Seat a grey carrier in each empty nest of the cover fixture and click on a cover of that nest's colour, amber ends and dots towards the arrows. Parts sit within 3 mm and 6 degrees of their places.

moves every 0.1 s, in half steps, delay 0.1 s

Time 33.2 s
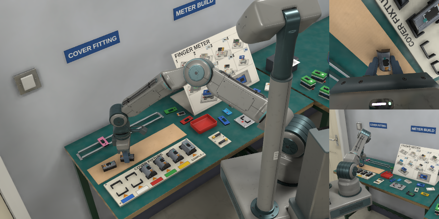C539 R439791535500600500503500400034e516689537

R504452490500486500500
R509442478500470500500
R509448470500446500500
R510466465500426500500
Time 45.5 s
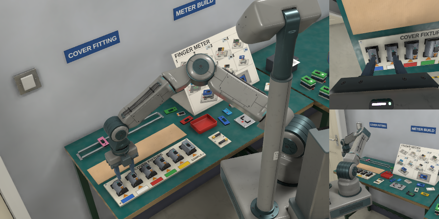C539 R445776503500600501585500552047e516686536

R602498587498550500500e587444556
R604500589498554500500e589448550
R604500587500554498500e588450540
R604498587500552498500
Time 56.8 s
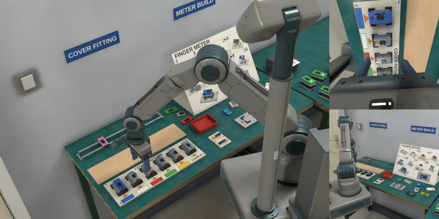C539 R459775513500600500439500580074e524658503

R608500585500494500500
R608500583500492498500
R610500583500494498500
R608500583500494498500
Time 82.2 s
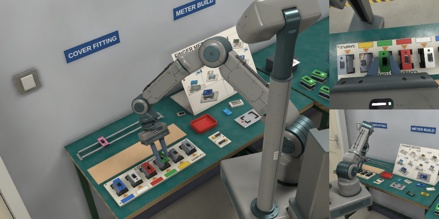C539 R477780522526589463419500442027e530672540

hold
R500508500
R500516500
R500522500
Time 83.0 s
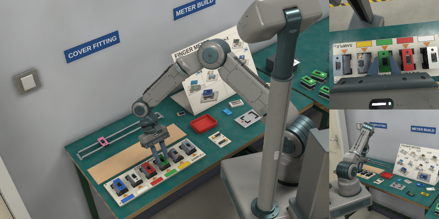C539 R477783522526589462419500442027e528675542

R500520500
R500514500
R500506500
R500498500
R500490500
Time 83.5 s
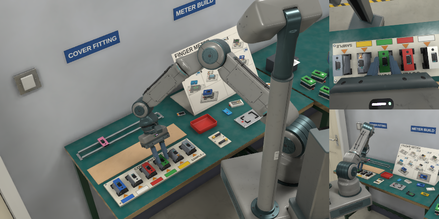C539 R477783522527589462419500442027e528675542

hold
hold
hold
hold
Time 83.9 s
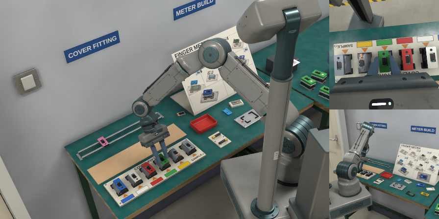C539 R477782522526589463419500442027e529674541

hold
R500502500
R500506500
R500506500
R502504500500500500515
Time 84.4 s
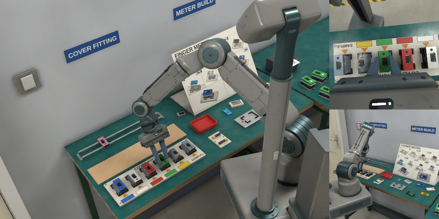C539 R477783522526589463419500442027e529674542

hold
hold
hold
R500496500
R500486500
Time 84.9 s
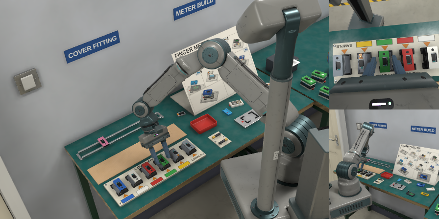C539 R477783522526589463419500442042e529674542

R504474502
R521462515
R546456532502500500500
R575464554504500502500
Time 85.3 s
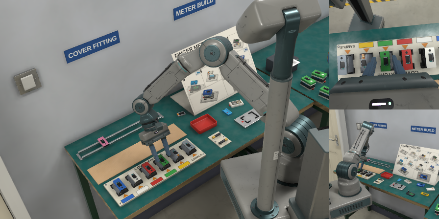C539 R478779523526589463419500442042e531671541

R595480569504500504532
R608494579506500504500
R610500581508500504500
R610502579508500506500
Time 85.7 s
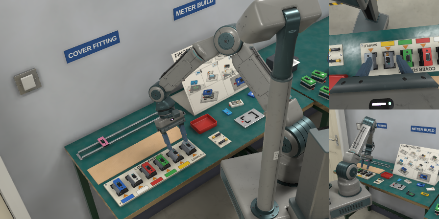C539 R495774536524591465418500442074e545661543

R608500581510500508500e577468510
R608500583510500508500
R608500581510500506500
R608502581510500506500
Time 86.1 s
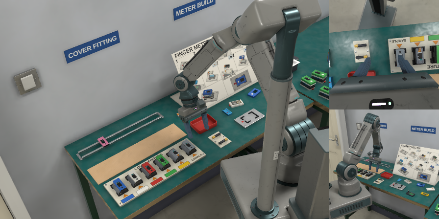C539 R517774552520594471418499442074e560654545

R608500581510500506500
R610500581510500506500
R610500579510500506500
R610500581510500506500
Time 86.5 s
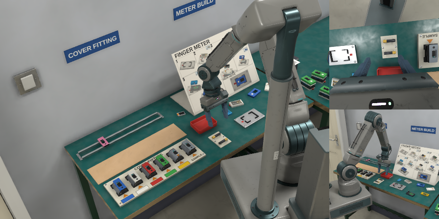C539 R539774568515596478418500442074e573650545

R610500581510500506500
R610500581510500508500
R608500579510500508500
R610500579512500505500e565506511
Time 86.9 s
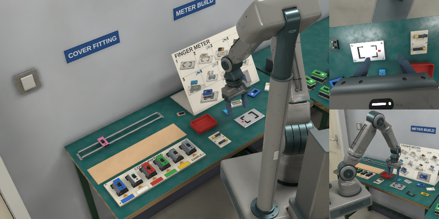C539 R560775583510598484418499442074e585649546

R608500579512500505500
R608500581510500506500
R610500581510500506500
R610500579510500506500
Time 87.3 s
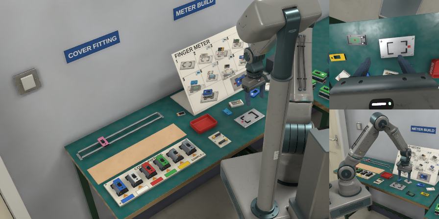C539 R581775599506599491418500442074e598651549

R608502577510500508500
R608506577508500506500
R604514575506500504500
R583532560504500502500
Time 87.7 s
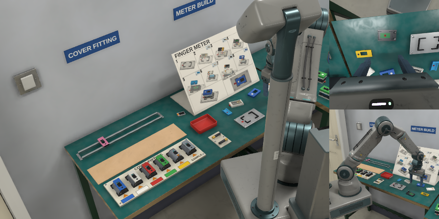C539 R603775615501600498418499442074e611657553

R556546541
R527546521502500500500
R510534508
R502518500
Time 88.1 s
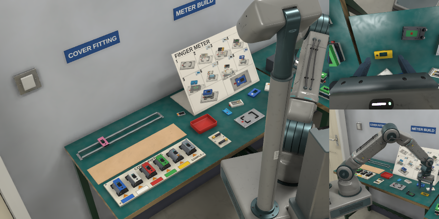C539 R616783624500600499418499442074e618666559

hold
hold
hold
R498514502
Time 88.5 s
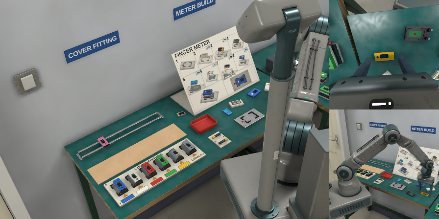C539 R616785624500600500418500442074e618667560

R498530502
R498536502
R498528502
R498514500
